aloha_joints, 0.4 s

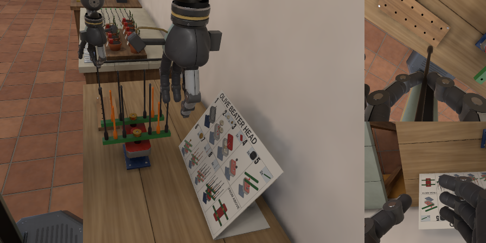R joints 134 52 -134 105 -77 23 46, 505 -356 478, -1 1 -100, 0 100 1, 34, tips 0 -26 145, 23 25 147, 0 26 147, -23 25 147. L joints 100 45 -119 132 -74 -7 -68, 364 232 302, -4 8 -100, 47 -88 -9, 1, tips 0 10 145, 23 -78 145, 0 -8 147, -23 -79 144. Torso joints 928. Base. Camera 356 -762 746, 29 76 -59, 95 -30 8
[1.754, 0.794, -2.075, 2.295, -1.293, -0.116, -1.194, 0.01, 0.000, 0.010, 0.145, 0.023, -0.078, 0.145, 0.000, -0.008, 0.147, -0.023, -0.079, 0.144, 2.346, 0.907, -2.335, 1.840, -1.340, 0.409, 0.804, 0.27, 0.000, -0.026, 0.145, 0.023, 0.025, 0.147, 0.000, 0.026, 0.147, -0.023, 0.025, 0.147, 0.928, 0.000, 0.000, 0.000]

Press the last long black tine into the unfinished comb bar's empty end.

[1.844, 0.470, -2.030, 2.267, -1.233, 0.037, -0.947, 0.00, 0.000, 0.003, 0.142, 0.023, -0.078, 0.145, 0.000, 0.004, 0.141, -0.023, -0.077, 0.145, 2.349, 0.907, -2.335, 1.840, -1.342, 0.411, 0.804, 0.27, 0.000, -0.026, 0.145, 0.023, 0.026, 0.147, 0.000, 0.026, 0.147, -0.023, 0.024, 0.147, 0.927, 0.000, 0.000, 0.000]
